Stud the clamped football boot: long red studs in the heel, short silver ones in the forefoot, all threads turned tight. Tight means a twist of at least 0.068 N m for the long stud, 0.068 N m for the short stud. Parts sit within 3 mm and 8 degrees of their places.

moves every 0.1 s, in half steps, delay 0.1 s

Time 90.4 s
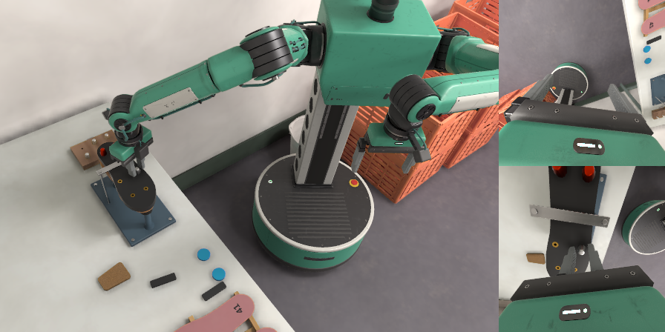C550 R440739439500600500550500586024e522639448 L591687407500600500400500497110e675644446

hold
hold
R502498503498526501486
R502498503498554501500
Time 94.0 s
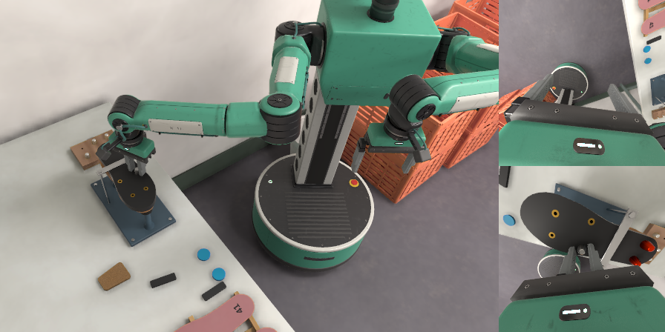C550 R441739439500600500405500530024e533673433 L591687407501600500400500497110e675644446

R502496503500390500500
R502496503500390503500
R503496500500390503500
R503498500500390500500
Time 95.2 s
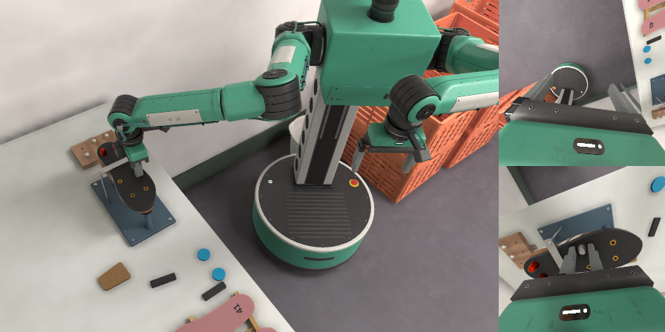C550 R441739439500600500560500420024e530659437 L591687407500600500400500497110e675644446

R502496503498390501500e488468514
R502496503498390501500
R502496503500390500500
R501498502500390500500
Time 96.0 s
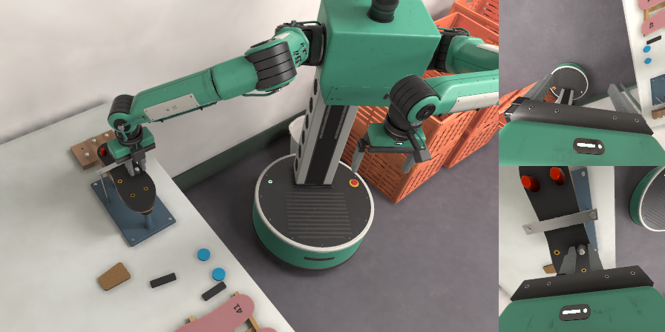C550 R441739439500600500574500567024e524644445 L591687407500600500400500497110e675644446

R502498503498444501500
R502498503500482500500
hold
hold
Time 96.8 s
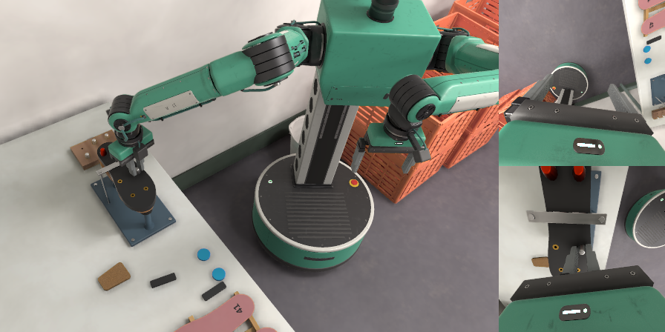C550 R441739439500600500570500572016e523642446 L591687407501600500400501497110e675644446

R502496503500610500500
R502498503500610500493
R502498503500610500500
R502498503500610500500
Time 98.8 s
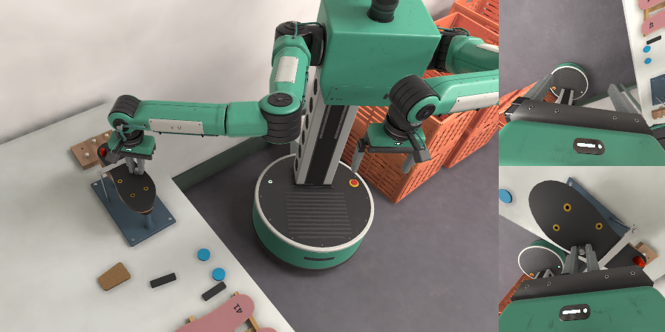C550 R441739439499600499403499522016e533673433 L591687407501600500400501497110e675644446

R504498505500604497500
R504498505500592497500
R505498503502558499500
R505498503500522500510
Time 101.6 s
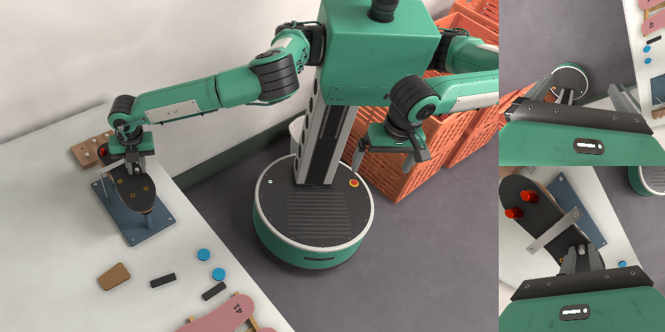C550 R441739439500600500595500531024e527649442 L591687407500600500400500497110e675644446

R501496502500394500500
R502496503498408501500
R502496503498446501500
R501496502500482500500
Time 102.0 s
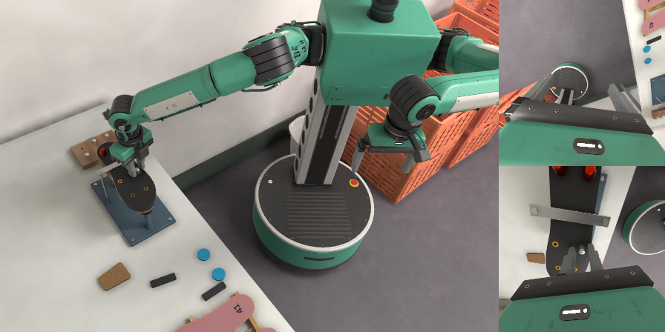C550 R441739439500600499550501586024e523642446 L591687407501600500400500497110e675644446

hold
hold
R502498503500526500486
R502498503500554500500
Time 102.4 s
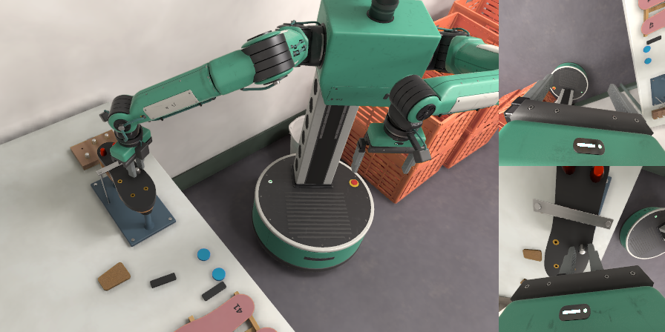C550 R440739439500600500550500587023e523641447 L591687407500600500400500497110e675644446

R501498502500580500500
R501498502500600500500
R501498502501610502493
R501498502501612502500
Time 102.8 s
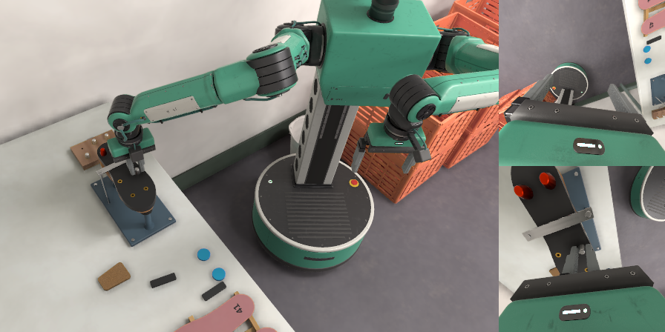C550 R441739439500600500592500539016e525647443 L591687407500600500400500497110e675644446

R501498502500610500500
R501498502498610501500
R501498502498608501500
R501498502500610500500
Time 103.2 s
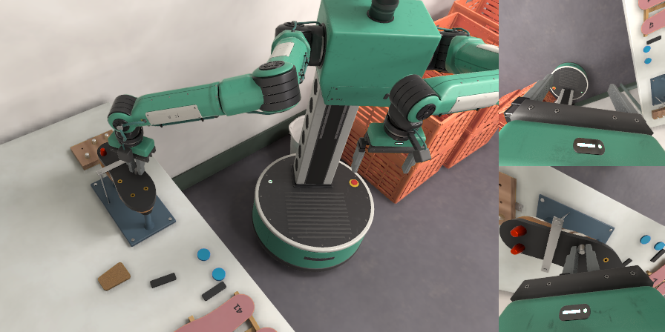C550 R441739439500600500591500458016e529655439 L591687407500600500400500497110e675644446

R501500502500610500500e506530488
R501500502500612500500
R501500502500612500500
R502500503500610500500
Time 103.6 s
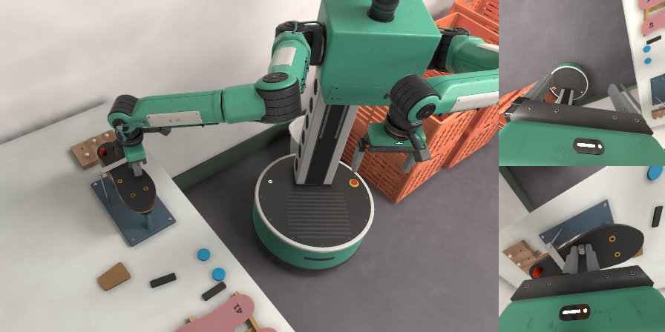C550 R441739439500600500529500404016e530661437 L591687407500600499400500497110e675644445

R502500503500610500500
R502500503500610500500
R502500503500610500500
R502500503500610500500
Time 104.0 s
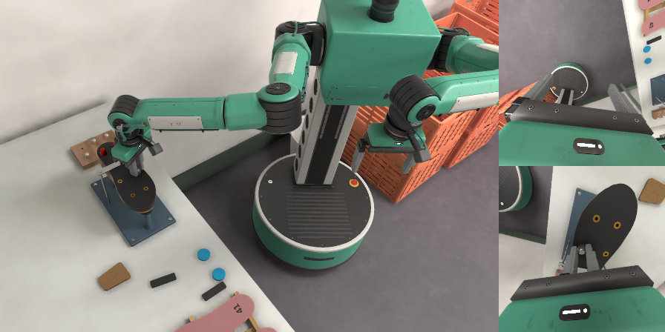C550 R441739439500600500448499415016e532666435 L591687407501600500400500497110e675644445

R502500503500608500500
R502500503499610498500
R502500503499612498500
R502500503500610500500e500516497
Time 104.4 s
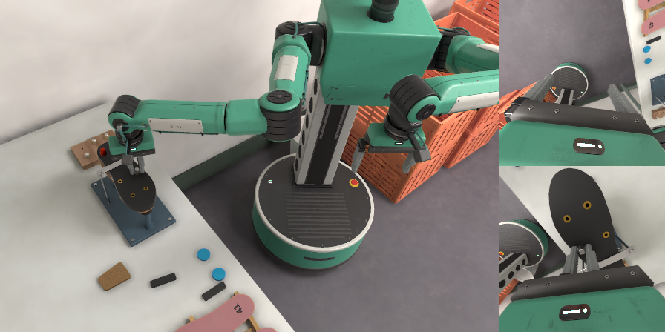C550 R441739439500600499402499481016e532671434 L591687407500600500400500497110e675644446

R502500503500610500500
R502500503499608498500
R502500503499604498500
R502500503499592498500
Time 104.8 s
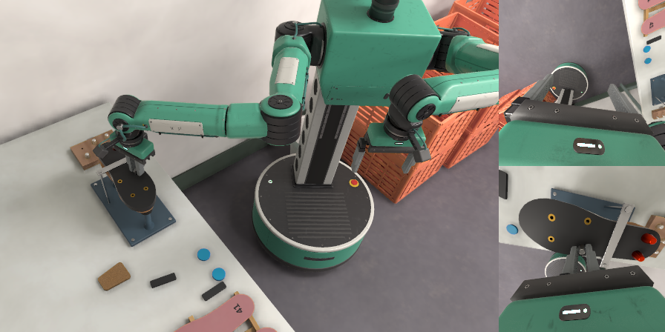C550 R441739439499600499419500559016e533674433 L591687407500600500400500497110e675644446

R502500503500560500500
R504500502500522500510
R504500502500480500508
R502500503502444499500
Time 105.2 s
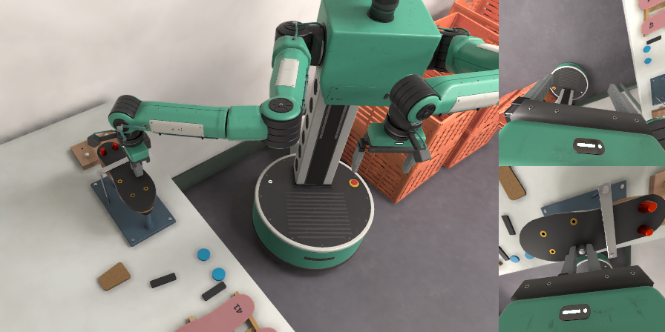C550 R441740439499600500444500583026e533676433 L591687407500600500400500497110e675644446

R502496503502416499500
R502496503500398500500
R502496503500390500500e495482504
R502498503500390500500
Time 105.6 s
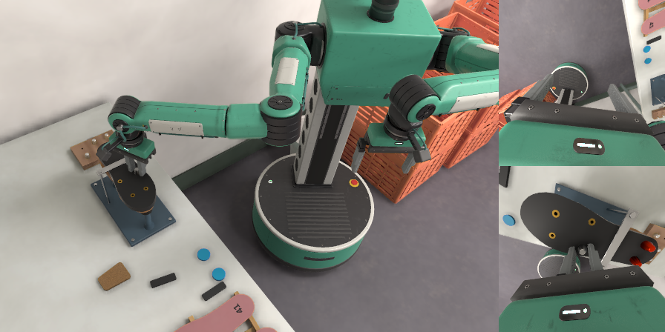C550 R441740439500600500405500530024e533674433 L591687407501600500400500497110e675644446

R501498502500390500500
R501498502500390500500
R501496502500390503500
R502496503500390503500
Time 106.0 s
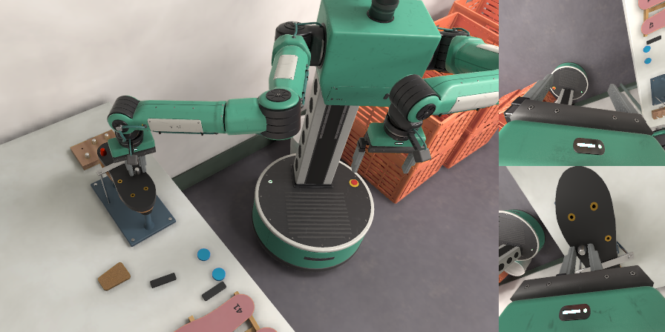C550 R441740439500600500414500450024e532670434 L591687407500600500400500497110e675644446

R502496503500390500500
R501498502500390500500e492478506
R501498502500390500500
R501496502501390502500
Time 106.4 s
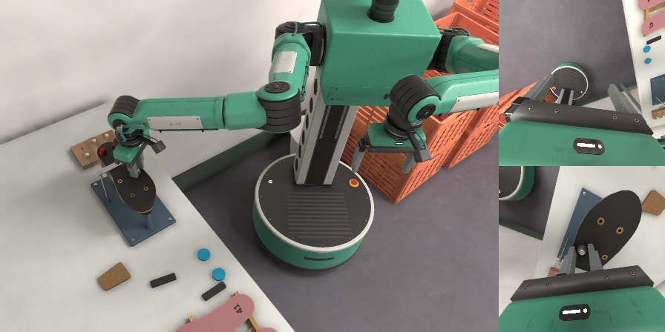C550 R441740439500600500480500402024e531666435 L591687407500600500400500497110e675644446

R502496503498388501500
R502496503498390501500
R502498503500390500500
R501496502501390502500e490472510
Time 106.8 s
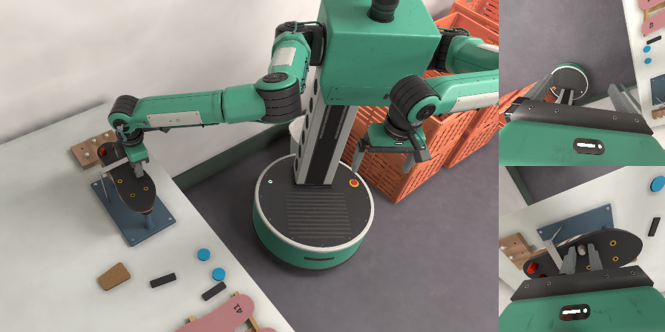C550 R441740439500600500559500420024e530661437 L591687407500600500400500497110e675644446

R501496502500390500500
R501496502500390500500
R501498502500390500500
R501496502498390501500
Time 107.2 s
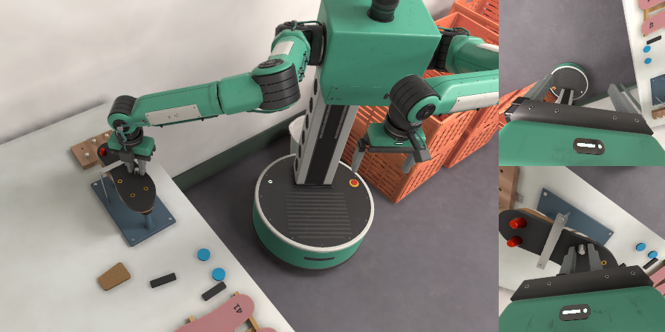C550 R441739439500600500600500491024e528654439 L591687407501600500400500497110e675644445

R502496503498390501500
R502498503500392500500
R502496503500396500500
R501496502500408500500
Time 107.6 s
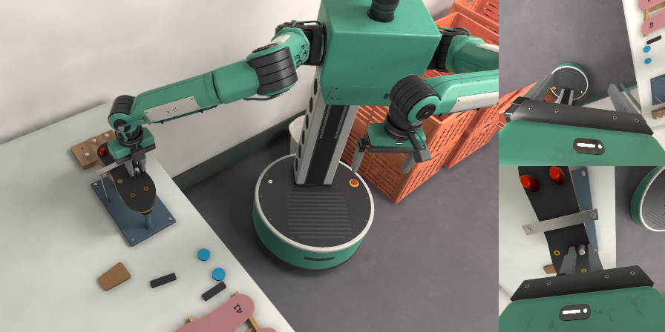C550 R441739439500600500574500567024e525646443 L591687407500600500400500497110e675644445

R501496502500444500500
hold
hold
hold
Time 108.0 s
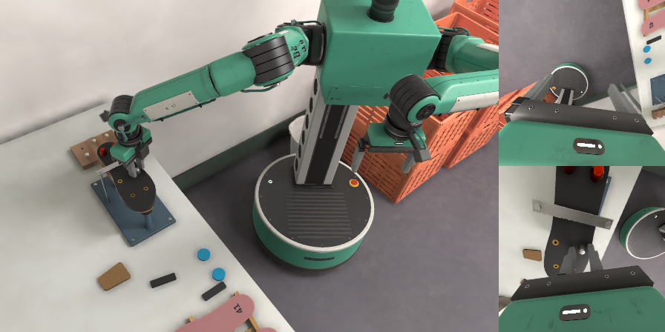C550 R441739439500600500547500588024e523642446 L591687407500600500400500497110e675644446

R502498503500526500486
R502498503500554500500
R502498503500580500500
R501498502500600500500
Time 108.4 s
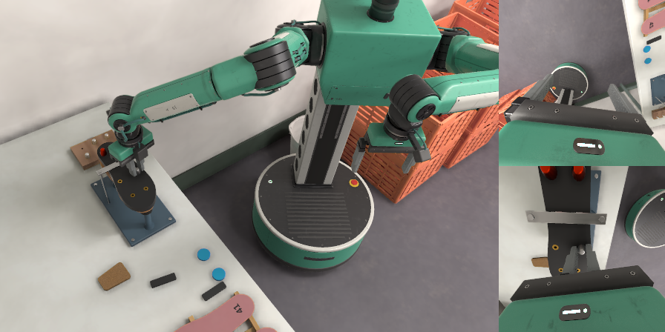C550 R441739439500600500570500572016e524644445 L591687407501600500400500497110e675644446

R501498502501610502500
R501498502501610502500
R501498502500610500500
R501498502498610501500
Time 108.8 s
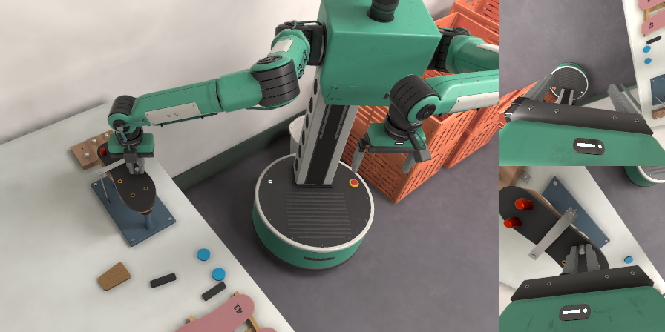C550 R441739439500600500600500498016e527652440 L591687407500600500400500497110e675644445

R501498502498610501500
R501498502500610500500
R502498503500610500500
R502498503500610500500
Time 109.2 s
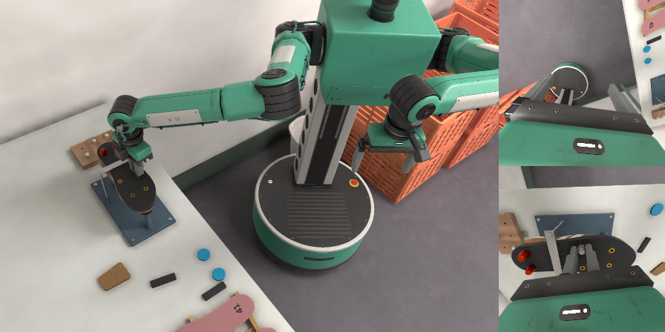C550 R441739439500600500565500424016e530659437 L591687407501600500400500497110e675644446

R502498503500610500500
R502498503500610500500
R502498503500610500500
R502500503500610500500
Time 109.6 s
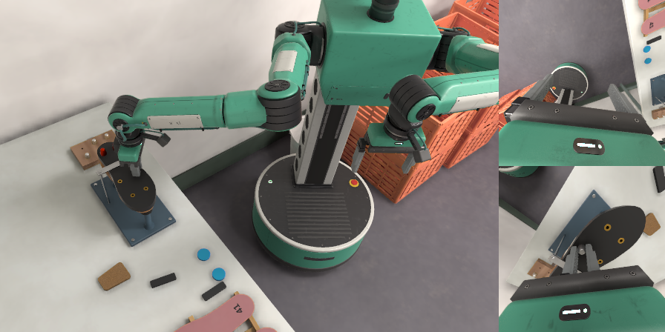C550 R441740439500600499488499401016e531665435 L591687407501600500400500497110e675644446

R502500503500610500500
R502500503499610498500e502520496
R502500503499610498500
R502500503500610497500
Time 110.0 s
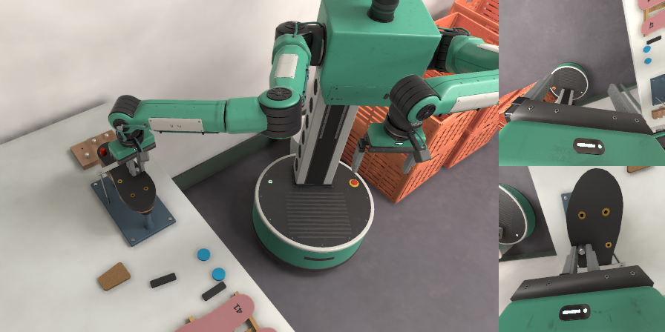C550 R441740439499600499418499443016e532669434 L591687407500600500400500497110e675644446

R502500503502610499500
R502500503500610500500
R502500503499600498500
R504500502499586498500
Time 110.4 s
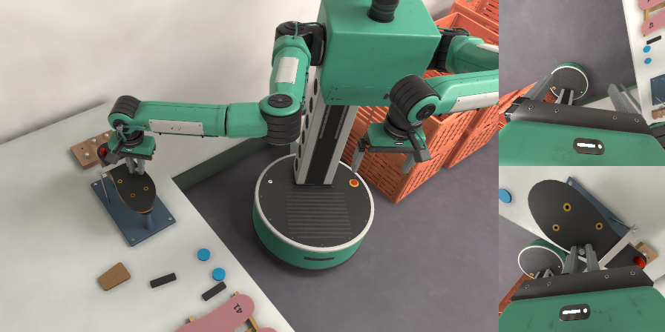C550 R441740439499600500402499521016e533674433 L591687407500600500400500497110e675644446

R502500503500568500500
R502500503500554500500
R504500502499540498500
R503498500499526498500
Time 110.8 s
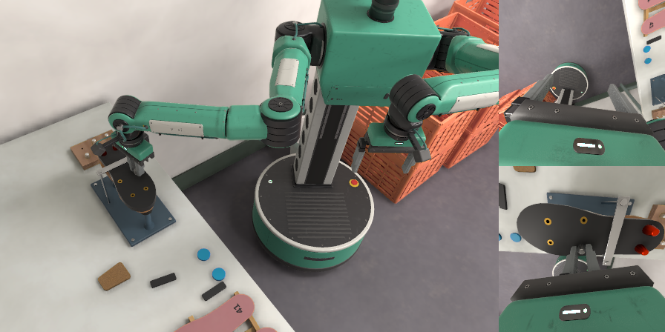C550 R441740439499600500423500564016e533676433 L591687407500600500400500497110e675644446

R503498500500514500500
hold
hold
R501498502500526500500
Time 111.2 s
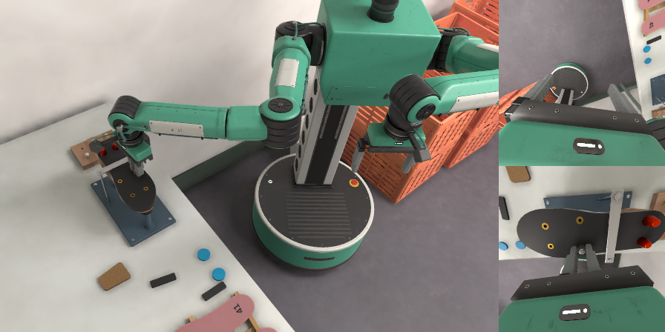C550 R441740439499600500430500571016e533676433 L591687407501600500400500497110e675644446

R501498502499554498500
R502498503499564498500
R504498502500560500500
R504498502500544500500
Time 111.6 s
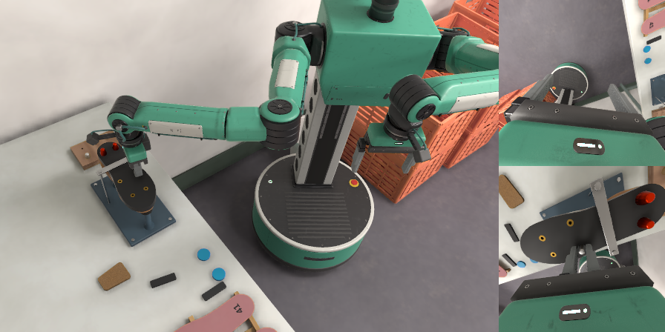C550 R441740439500600500461500592017e533677433 L591687407501600500400500497110e675644446

R501498502498528501500
R501498502498514501500
hold
hold
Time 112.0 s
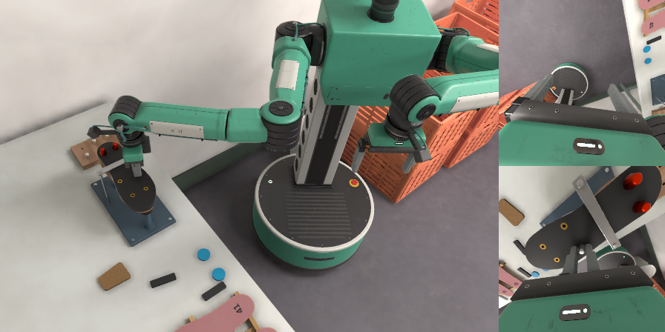C550 R441740439499600500478500598016e533678432 L591687407500600500400500497110e675644446

R501498502500482500510e498492501
R501498502500460500508
R501498502500430500500
R502498503500404500500
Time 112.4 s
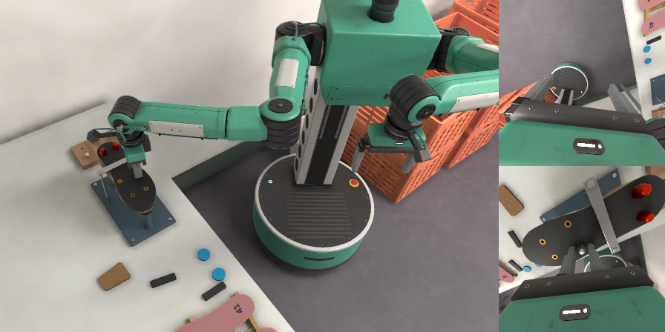C550 R441740439500600500458500591024e533677433 L591687407500600500400500497110e675644446

R502496503500394500500
R502496503501392502500
R501496502501402502500
R501496502500420500485
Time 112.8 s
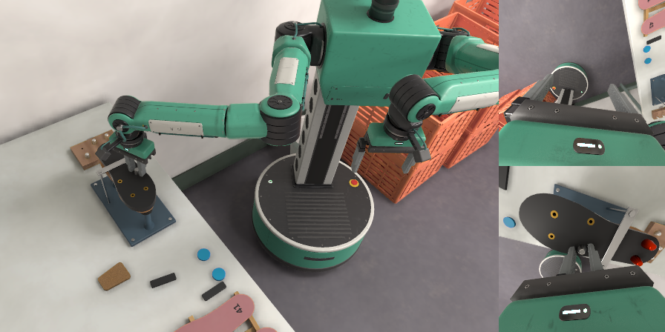C550 R441740439500600500406500534024e533674433 L591687407500600500400500497110e675644446

R501498502500468500500
R502498503500520500500
R502498503500562500500
R504498502500586500500
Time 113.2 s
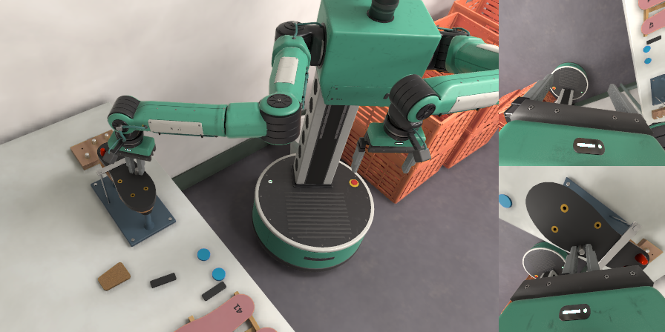C550 R441740439500600500403500524017e533674433 L591687407501600500400500497110e675644446

R504498502500590500500
R503498500498580501500
R503498500497558500500
R501498502499534498500
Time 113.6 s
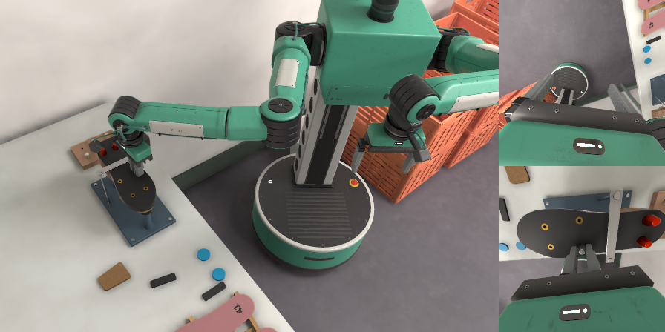C550 R441740439499600500435500576017e533676433 L591687407501600500400500497110e675644446

R502498503500516500500
hold
R502498503500500500500
hold
R504498502500502500500
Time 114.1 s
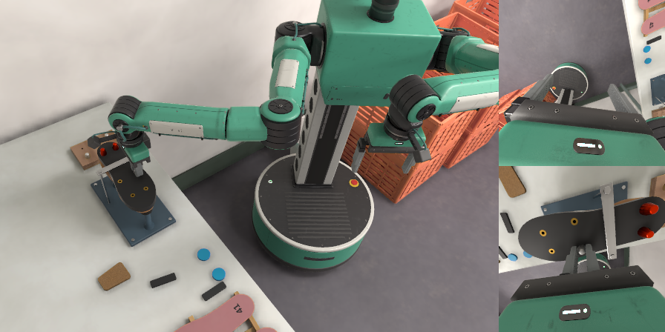C550 R441740439499600500443500582016e533677433 L591687407500600500400500497110e675644446

R504498502500510500500
R504498502500522500500
R503498500499534498500
R501498502499540498500
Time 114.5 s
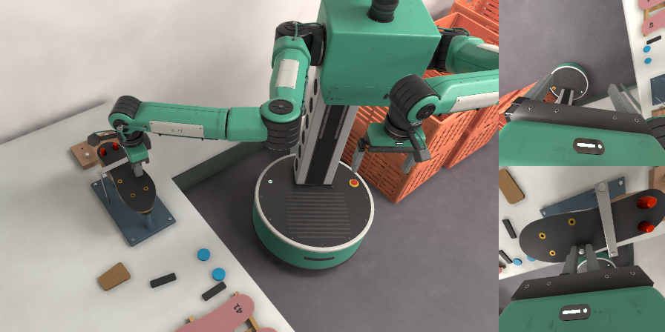C550 R441740439499600500453500588016e533677433 L591687407500600500400500497110e675644446

R501498502500540500500
R501498502500538500500
R502498503500532500500
R502498503500524500500
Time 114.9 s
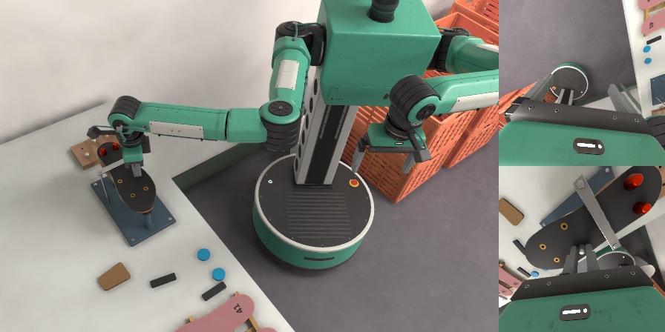C550 R441740439500600500480500598016e533678432 L591687407500600500400500497110e675644446

R501498502500518500500
R501498502500512500500
R501498502498506501500
hold
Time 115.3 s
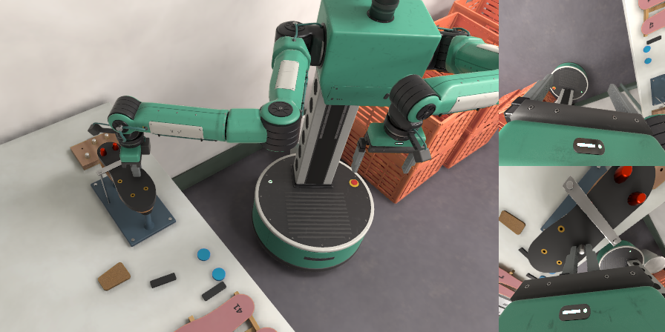C550 R441740439500600500492500600016e533679432 L591687407500600500400500497110e675644446

hold
R501496502500482500510
R501496502500460500508e498490501
R502498503500430500500
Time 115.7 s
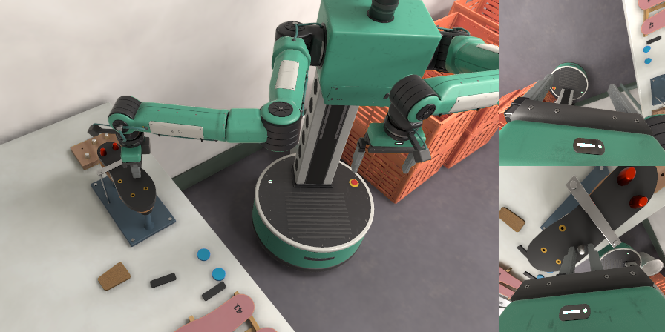C550 R441740439500600500483500598026e533679432 L591687407501600500400500497110e675644446

R502496503500404500500
R502496503500394500500
R501496502500392500500
R501498502500402500500
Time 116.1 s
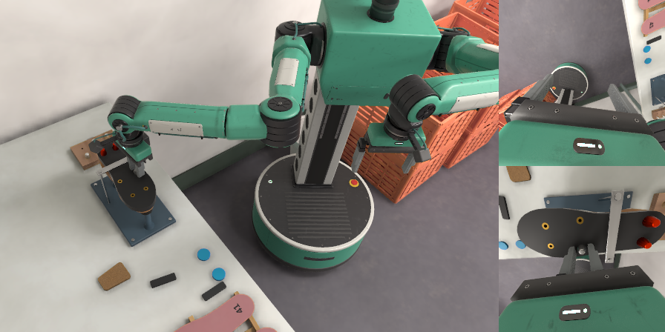C550 R441740439500600500422500563024e533676433 L591687407500600500400500497110e675644446

R501498502500420500485
R502496503498468501500
R502496503498520501500
R502496503500562500500
